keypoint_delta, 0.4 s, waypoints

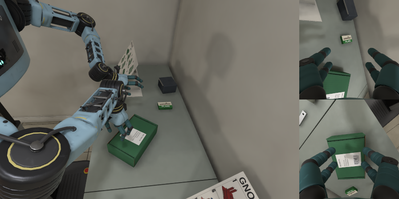R -89 536 397, 5 100 -2, -81 5 58, 56, tips 19 -36 132, 19 36 131, -19 36 131, -19 -36 131. L -43 498 665, 69 61 38, 70 -70 -15, 79, tips 18 48 131, 19 -47 132, -19 -48 131, -19 47 131. Base. Camera 1524, 5 66 75, 100 -8 0

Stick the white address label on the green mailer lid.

R463478443505496487505502501t500498500i500502500m500502500r500499500 L500500501501500501501499501t500500500i500500500m500500500r500500500 B500500500
